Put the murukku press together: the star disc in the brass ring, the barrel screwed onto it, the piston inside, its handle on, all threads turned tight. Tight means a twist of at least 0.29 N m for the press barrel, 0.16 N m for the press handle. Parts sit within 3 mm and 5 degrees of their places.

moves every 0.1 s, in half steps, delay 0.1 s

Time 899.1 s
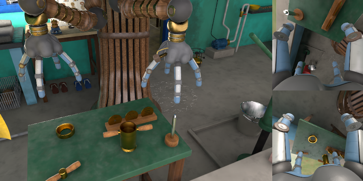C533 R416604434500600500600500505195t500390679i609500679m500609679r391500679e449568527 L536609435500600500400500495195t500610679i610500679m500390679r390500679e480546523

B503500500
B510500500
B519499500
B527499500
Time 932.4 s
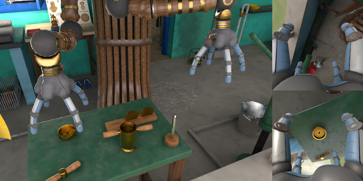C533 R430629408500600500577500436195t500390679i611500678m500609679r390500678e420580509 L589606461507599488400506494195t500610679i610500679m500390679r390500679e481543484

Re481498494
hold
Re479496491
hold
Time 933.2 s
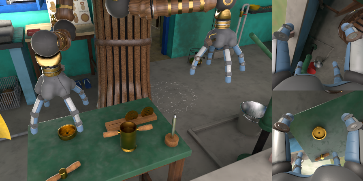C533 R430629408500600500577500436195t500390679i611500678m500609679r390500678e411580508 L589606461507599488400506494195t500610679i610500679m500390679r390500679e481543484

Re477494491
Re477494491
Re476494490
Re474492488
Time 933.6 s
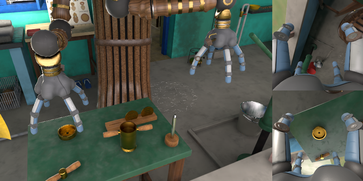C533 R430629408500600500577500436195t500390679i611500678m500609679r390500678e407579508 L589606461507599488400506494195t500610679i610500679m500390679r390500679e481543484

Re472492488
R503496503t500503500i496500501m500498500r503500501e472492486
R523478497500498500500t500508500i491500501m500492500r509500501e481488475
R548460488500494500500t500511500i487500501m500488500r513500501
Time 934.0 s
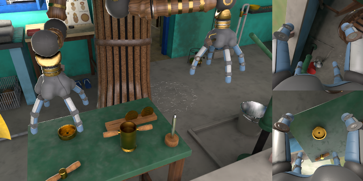C533 R430629408500600500577500436195t500390679i611500678m500609679r390500678e401578506 L589606461507599488400506494195t500610679i610500679m500390679r390500679e481543484

R574462482500492500500t500510500i489500500m500489500r511500500
R595472478500492498500t500508499i490500499m500489499r510500499
R604478474500492498500t500505499i490500499m500489499r510500499
R604480474500492500500t500505500i489500500m500489500r510500500
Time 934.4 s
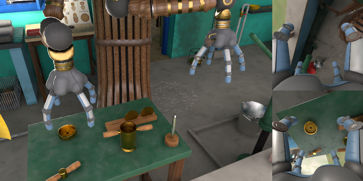C533 R446621404500600500580500440170t500404679i595500679m500594679r405500679e402573496 L589606461507599488400506494195t500610679i610500679m500390679r390500679e481543484

R606482477498492500500t500506500i488500500m500488500r511500500
R606482477498492498500t500508500i488500500m500487500r512500500
R602482476498492498500t500509500i488500500m500488500r511500500e542458433
R600482475498492498500t500509500i488500500m500488500r512500500
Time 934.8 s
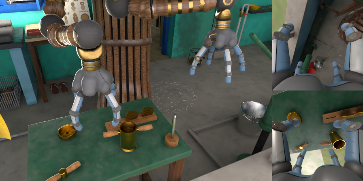C533 R469618398499600501583501445148t500412679i581500679m500579679r419500679e410566481 L589606461507599488400506494195t500610679i610500679m500390679r390500679e481543484

R589488477498494498500t500509500i488500500m500488500r512500500
R578496481498494498500t500509500i488500500m500488500r512500500
R556510488t500509500i488500500m500488500r512500500
R534518493498496498500t500510500i488500500m500488500r512500500
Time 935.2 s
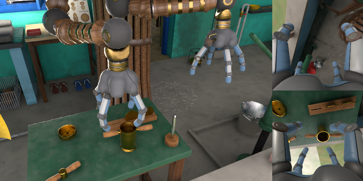C533 R489616392499600501586501449122t500423679i566500679m500565679r433500679e420558470 L589606461507599488400506494195t500610679i610500679m500390679r390500679e481543484

R515514497t500511500i489500500m500495500r512500500
R504504501t500512500i495500500m500495500r505500500
Rt500512500i496500500m500496500r504500500
Rt500503500m500499500
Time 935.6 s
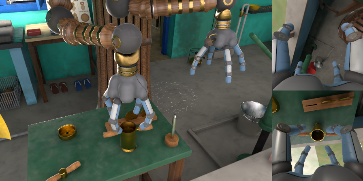C533 R494619391500600500587500450099t500437679i554500679m500556679r446500679e424556468 L589606461507599488400506494195t500610679i610500679m500390679r390500679e481543484

Rt500505499i489500498m500490498r511500498
R500504500t500512497i480500494m500480494r521500494
R498528500t500505500i502500500m500500501r499500500
R498548500i505500501m500503501r496500501
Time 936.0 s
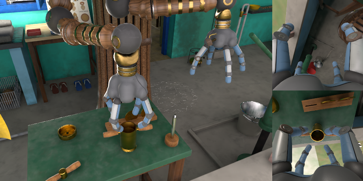C533 R494619391500600500587500450079t500446678i544500677m500545677r456500677e424556468 L589606461507599488400506494195t500610679i610500679m500390679r390500679e481543484

R498548502t500497502i512500503m500511503r488500503
R500536502
R499518504
hold
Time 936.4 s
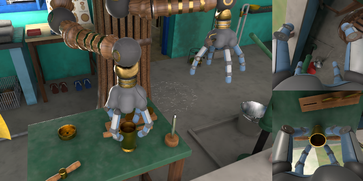C533 R494629391500600500587500450083t500447679i551500678m500550679r449500679e425557470 L589606461507599488400506494195t500610679i610500679m500390679r390500679e481543484

hold
hold
R498498502500502500500t500501500r501500500
Rt500507500i494500500m500494500r506500500
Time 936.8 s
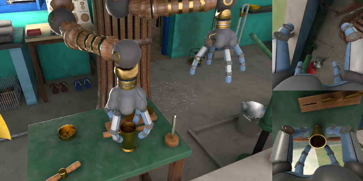C533 R494630391500600500587500450084t500447679i552500679m500552679r448500679e425558470 L589606461507599488400506494195t500610679i610500679m500390679r390500679e481543484

R500498502t500512500i489500500m500489500r512500500
Rt500513500i489500500m500488500r512500500
Rt500513500i488500500m500488500r512500500
Rt500506500i489500500m500489500r511500500
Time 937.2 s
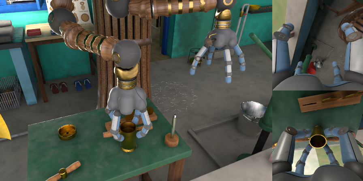C533 R494630391500600500586500450064t500459679i543500679m500543679r458500679e425558470 L589606461507599488400506494195t500610679i610500679m500390679r390500679e481543484

Rt500500499i495500500m500495500r505500500
Rt500507497i493500497m500492497r507500497
Rt500517493i481501491m500481491r519500491
R500500502t500524489i470501484m500470484r530500484
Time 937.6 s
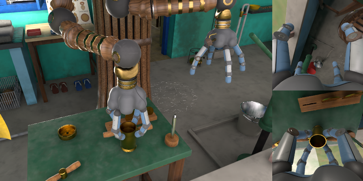C533 R494629391500600500586500450056t500462679i539499680m500538680r463500680e425558470 L589606461507599488400506494195t500610679i610500679m500390679r390500679e481543484

Rt500525488i467500482m500467482r532500482
R500490502i467500483
R500476502
R485462505498494498500r531500483
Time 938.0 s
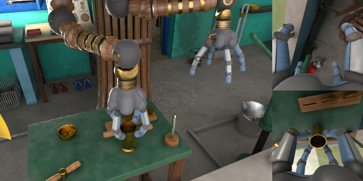C533 R494629391500600500586500450053t500464679i538500678m500537679r465500678e425558470 L589606461507599488400506494195t500610679i610500679m500390679r390500679e481543484

R459456511497486497500
R432462518497478495500e441522524
R418476520495472493500e431528536
R409490523495468493500e432530548
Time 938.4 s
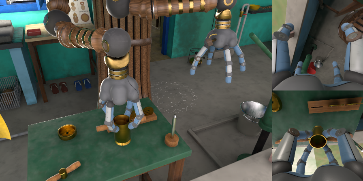C533 R486622393502600498591497459053t500464679i538500678m500537679r465500678e417561474 L589606461507599488400506494195t500610679i610500679m500390679r390500679e481543484

R406496524495468495500e441530554
R409496523493468494500e447528556
R409496523493468494500
R408496525493468496500m502467482
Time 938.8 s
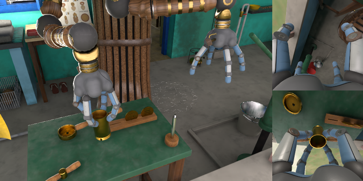C533 R466620397509599494598490483053t500464679i538500678m500537679r465500678e403569487 L589606461507599488400506494195t500610679i610500679m500390679r390500679e481543484

R408498525493468496500
R415496522493470496500
R424496520494474499500
R437496517494478499500
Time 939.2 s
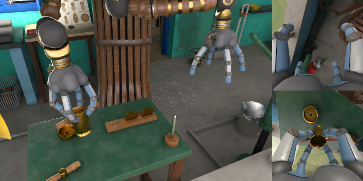C533 R446620402515598490599486508053t500464679i538499678m500537679r465500678e395575502 L589606461507599488400506494195t500610679i610500679m500390679r390500679e481543484

R448498513494482499500
R467496509496488499500
R488496508
R499496504
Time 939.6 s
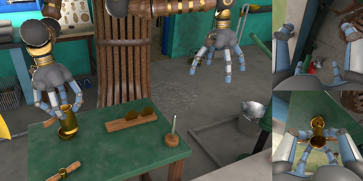C533 R434620404518598488596485522053t500464679i538499678m500537679r465500678e393577510 L589606461507599488400506494195t500610679i610500679m500390679r390500679e481543484

hold
hold
hold
hold
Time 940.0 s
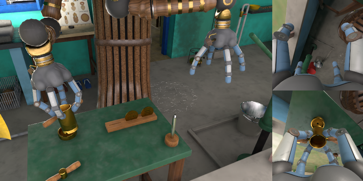C533 R434620405518598489596485522053t500464679i538499678m500537679r465500678e393577510 L589606461507599488400506494195t500610679i610500679m500390679r390500679e481543484

R492504506
R483514511e496502509
R483518513
R485516513
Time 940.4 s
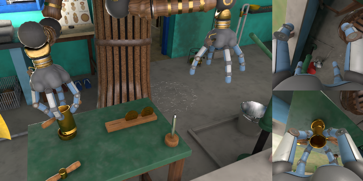C533 R431623406518598489596485522053t500464679i538499678m500537679r465500678e393578512 L589606461507599488400506494195t500610679i610500679m500390679r390500679e481543484

R489508512502500502500
R492502508503500507500
R502500500507500514500
R513500495512500519500i467501483r531499484
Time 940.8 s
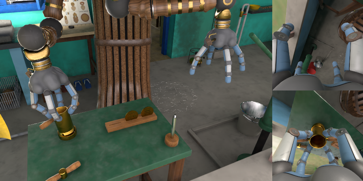C533 R429625407516598490597487522053t500464679i538499678m500537679r465500678e394579514 L589606461507599488400506494195t500610679i610500679m500390679r390500679e481543484

R521500490514500522500
R519504490512500519500
R512504494
R504506501502500502500
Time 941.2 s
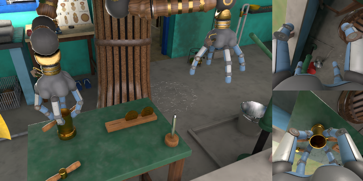C533 R432627405500600500598500521053t500464679i538500678m500537679r465500678e391573501 L589606461507599488400506494195t500610679i610500679m500390679r390500679e481543484

hold
hold
hold
R501508504500516498500
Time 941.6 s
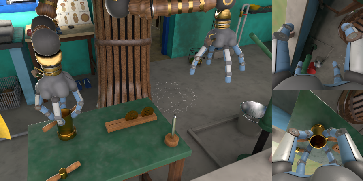C533 R432627405499600500598501521053t500464679i538500678m500537678r465500678e391573499 L589606461507599488400506494195t500610679i610500679m500390679r390500679e481543484

R499510504500536500500
R499510504498564500500
R501510504498590500500
R501510504500602500500
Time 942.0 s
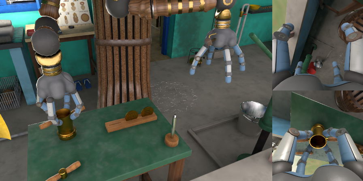C533 R432627405500600500599500485053t500465678i538499678m501537678r465501678e394574501 L589606461507599488400506494195t500610679i610500679m500390679r390500679e481543484

R501510504500604500500e527508508
R501510504500606500500e524508510
R502510502498604500500e525508508
R502510502498602500500t500523489r530498484
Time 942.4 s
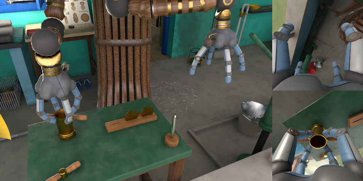C533 R432627405500600501558501419053t500464679i538499678m501537678r465500678e400576503 L589606461507599488400506494195t500610679i610500679m500390679r390500679e481543484

R502510502498600500500
R502510502500600500500
R502510502500600500500
R502510502498600500500
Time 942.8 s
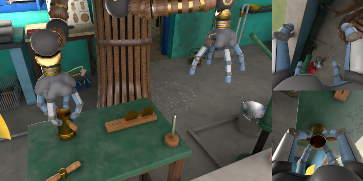C533 R432627406500600501486501401053t500464679i537499678m500536678r465500678e405577504 L589606461507599488400506494195t500610679i610500679m500390679r390500679e481543484

R500510502498598502500
R500510502498598502500
R500510500498600500500e509502504
R500510500500600500500
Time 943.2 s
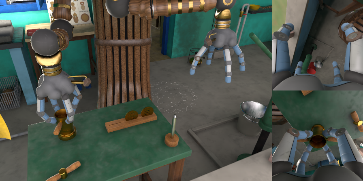C533 R432627406500600500422500437053t500464679i537499678m500537678r465500678e410578505 L589606461507599488400506494195t500610679i610500679m500390679r390500679e481543484

R500510502500600500500
R499510504500576502500
R499510504500536502500
hold
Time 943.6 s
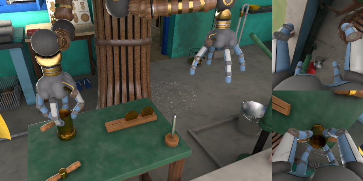C533 R432627405500600500400500494053t500464678i537499678m500537678r465500678e412579505 L589606461507599488400506494195t500610679i610500679m500390679r390500679e481543484

R497508503500502500500
hold
Rt500512496i482501493m501482493r516500494
R500502502t500501500i499500500m500499500r501500500
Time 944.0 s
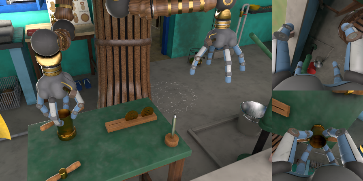C533 R432627405501600500400501496053t500464679i537499678m500537678r465500678e412579506 L589606461507599488400506494195t500610679i610500679m500390679r390500679e481543484

R500498502t500499500i501500500m500501500r499500500
Rt500499500i501500500m500501500r499500500
R500498502t500498499i501500499m500501499r499500499
Rt500498499i502500499m500502499r498500499
R500482502t500491500i508500500m500508500r491500500
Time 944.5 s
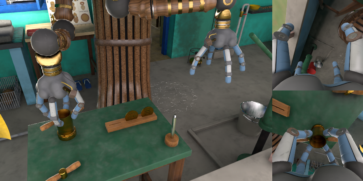C533 R432627405500600500400500496058t500461679i540499679m500540679r462500679e412579505 L589606461507599488400506494195t500610679i610500679m500390679r390500679e481543484

R498456500t500492500
R498454500500478500500t500495500i505500500m500505500
R500478502500436500500i501501500r498500500
R500496502500410500500e480494489
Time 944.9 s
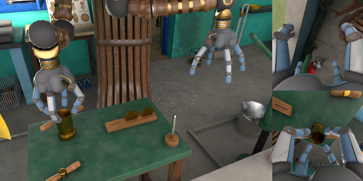C533 R432620405500600500401500489073t500453679i547499679m500547679r454500679e411578504 L589606461507599488400506494195t500610679i610500679m500390679r390500679e481543484

R500500502500402500500
R500500502500402500500
R502500502500402500500
R502500502500402500500
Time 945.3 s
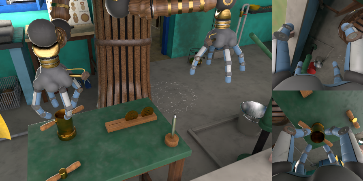C533 R432620405500600500433500426073t500454679i547500678m500547678r453500679e408577503 L589606461507599488400506494195t500610679i610500679m500390679r390500679e481543484

R502500502500402500500e476492488
R502500502500402500500
R500500502500402500500
R500500502500402500500
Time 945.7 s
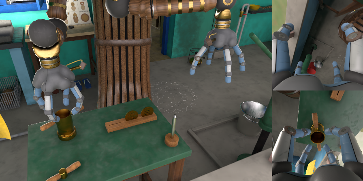C533 R432620405500600500503500400073t500454679i547500678m500547678r453500679e403576502 L589606461507599488400506494195t500610679i610500679m500390679r390500679e481543484

R500500502500400500500e470490487
R502500502500398500500
R500498502500398500500
R502498502500398500500
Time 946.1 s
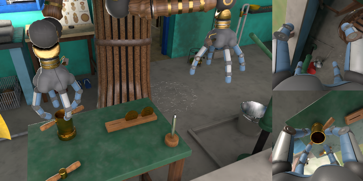C533 R432620405500600500572500431073t500454679i547500678m500547678r453500679e398575501 L589606461507599488400506494195t500610679i610500679m500390679r390500679e481543484

R500498502500398500500e459482481
R502500502500398500500
R500500502500398500500
R502500502500398500500
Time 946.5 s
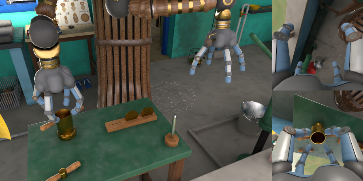C533 R432621405500600500600500503073t500454679i547500678m500547678r453500679e389572498 L589606461507599488400506494195t500610679i610500679m500390679r390500679e481543484

R502498502500398500500e452468475
R500502502500404500500
R499516504500442498500
R500530508500488498500
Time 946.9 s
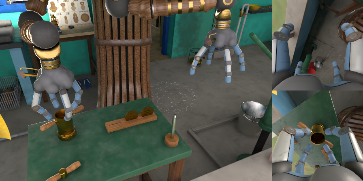C533 R432621405499600500569501572073t500454679i547500678m500547678r453500679e379566494 L589606461507599488400506494195t500610679i610500679m500390679r390500679e481543484

R500522508500542500500
R503520507502584500500t500499501m501501501r501500500
R503520505502602500500t500503500i495500499m502497500r506500499
R501520504502606498500t500506499i490500497m502492499r510500497
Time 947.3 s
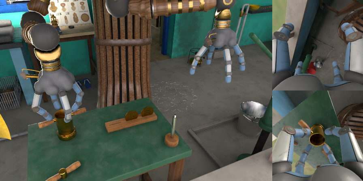C533 R432623406500600499584501554073t500453678i547500678m498547677r454500679e383568497 L589606461507599488400506494195t500610679i610500679m500390679r390500679e481543484

R501518504502606498500t500508498i488500496m501489498r512500496
R501518504500606498500r508500497
R503518505500606498500t500503500i500500501m500497500r501500500e538518515
R505516505500604498500e532514511
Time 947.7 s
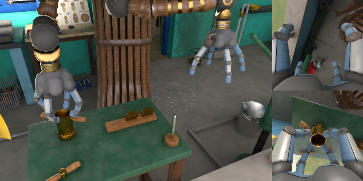C533 R431624405499600500597501477064t500457677i536500675m501541676r463501676e393573500 L589606461507599488400506494195t500610679i610500679m500390679r390500679e481543484

R505516505498604498500t500500501i504500502m499501501r497499501e534514514
R503516503498606498500i504500501m499502501r496499501e533512516
R502516502497604495500t500499501i504500501m499503501r496500501e529512515
R502516502497600497500i504500501m499504502r496500501
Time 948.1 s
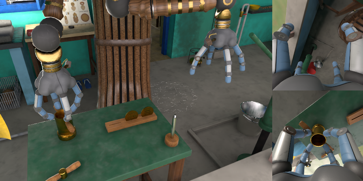C533 R432624406498600501552502415065t500457677i540500677m501541676r461500677e400575501 L589606461507599488400506494195t500610679i610500679m500390679r390500679e481543484

R500516502496600499500t500498502m499505502r497500501
R500516502496600499500i503500501
R500516502496600499500i501500500
R498516502496602501500m498505502
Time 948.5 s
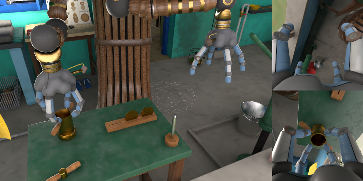C533 R432624406500600502480502402065t500456677i544500678m502541676r457500678e405577502 L589606461507599488400506494195t500610679i610500679m500390679r390500679e481543484

R497516503496602501500i501500500
R497516503495600503500e515506516
R495516503497574503500m498506502
R495516505497534503500
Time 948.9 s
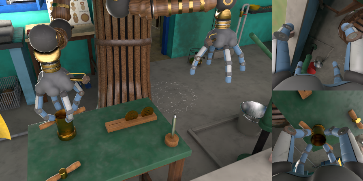C533 R433624406502600501418502443065t500456677i545500678m502541676r457500678e409578504 L589606461507599488400506494195t500610679i610500679m500390679r390500679e481543484

R495516505
hold
hold
R495504503
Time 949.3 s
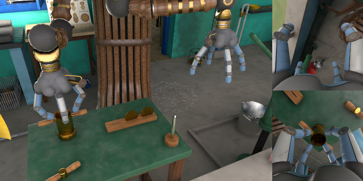C533 R433624406502600500411502454066t500456677i545500678m502541676r457500678e409578504 L589606461507599488400506494195t500610679i610500679m500390679r390500679e481543484

R494484499
R497476497499476504500i501500500r497500500
R500484500500434502500t500499500i502500501m500502501r497500501
R501496504500410502500
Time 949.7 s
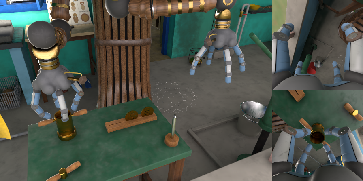C533 R432621405501600500419501442072t500454679i545500678m500546678r455500678e408577503 L589606461507599488400506494195t500610679i610500679m500390679r390500679e481543484

R499500504500404502500
R500500502500402500500e476492490
R500500502500400500500
R500500502500402500500
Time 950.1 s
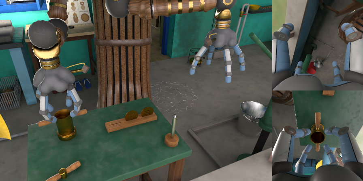C533 R432621405500600500480500402074t500453679i547500679m500547679r454500679e405577502 L589606461507599488400506494195t500610679i610500679m500390679r390500679e481543484

R502500500500402500500
R502500500500402500500e471490485
R502500502500400500500
R499498504500398500500
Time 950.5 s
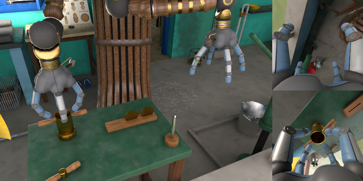C533 R432621405500600500553500415074t500453679i547500679m500547679r454500679e400575501 L589606461507599488400506494195t500610679i610500679m500390679r390500679e481543484

R501500504500396500500e464484486
R500500502500396500500
R500500500500398500500
R500498502500398500500
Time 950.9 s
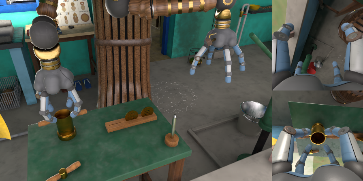C533 R432621405500600500598500480074t500453679i547500679m500547679r454500679e392573499 L589606461507599488400506494195t500610679i610500679m500390679r390500679e481543484

R502498502500396500500
R502504502500410500500e456476478
R501522506502450500500
R500530508500500498500
